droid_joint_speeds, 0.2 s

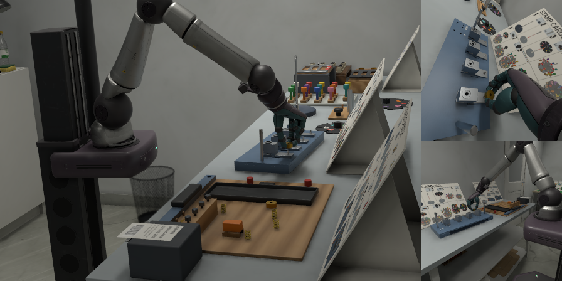R joints 21 32 17 96 37 39 -86, 573 34 72, 0 0 -100, 61 79 0, 16, tips 15 31 124, 23 61 125, 6 62 125, -10 43 56, -22 42 51. Torso joints 577. Base. Camera 718 -1793 568, -19 95 -25, 98 18 -6

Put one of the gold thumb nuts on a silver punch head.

[0.00, 0.01, 0.00, 0.00, 0.00, -0.01, -0.01, 1.00, 0.000, 0.000, 0.000, 0.000, 0.000, 0.000, 0.000, 0.000, 0.000, 0.000, 0.000, 0.000, 0.000, 0.000, 0.000, 0.000, 0.000, 0.000, 0.00]
